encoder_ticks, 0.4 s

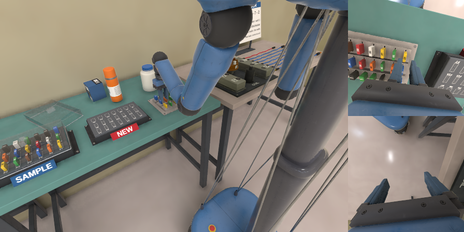R joints 69 3 110 0 -114 7, 211 -554 48, 0 0 -100, 97 24 0, 94. L joints -9 22 92 0 -114 10, 552 139 88, 1 0 -100, -1 100 0, 22. Torso joints 830. Base. Camera -234 568 614, 68 -42 -60, -56 -82 -6
2833,2087,3304,2051,751,2133,94,1941,2302,3093,2045,752,2158,22,830,0,0,2048

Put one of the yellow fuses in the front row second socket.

2832,2085,3308,2051,750,2133,94,1943,2298,3082,2048,765,2154,22,830,0,0,2048
